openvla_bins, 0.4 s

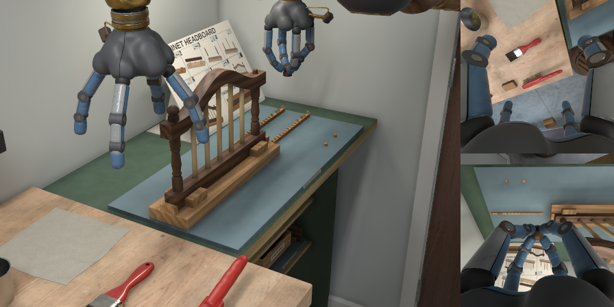R 158 -241 1665, 1 89 45, -97 11 -20, 19, tips 0 -19 178, 19 0 178, 0 20 179, -20 0 179. L -155 -40 1053, 2 90 44, 20 -44 88, 195, tips 0 110 179, 110 0 179, 0 -110 179, -110 0 179. Base. Camera 777, -1 -90 -44

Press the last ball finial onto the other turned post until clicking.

80 110 86 128 128 128 6 128 128 128 128 128 128 128 128 128 128 128 128 128 128 128 128 128 128 255 128 128 128 128 128 128 128 128 128 128 128 128 128 128 128
